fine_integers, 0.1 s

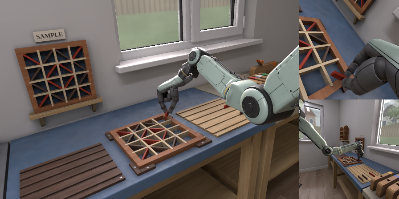R 588 -448 53, 6 1 -100, 99 -10 6, 0, tips 19 44 148, 22 65 150, 8 54 76, -14 52 67. Base. Camera 319 378 449, 36 -86 -37, -93 -36 -9
58785,-44850,5269,23044,20915,797,0,1933,4450,14812,2204,6515,14982,829,5377,7603,-1416,5186,6747,0,0,0

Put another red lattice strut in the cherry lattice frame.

60750,-42834,4753,22407,21618,948,59,2024,5508,14458,2381,5400,14572,824,5385,7640,-1420,5194,6749,1,1,4
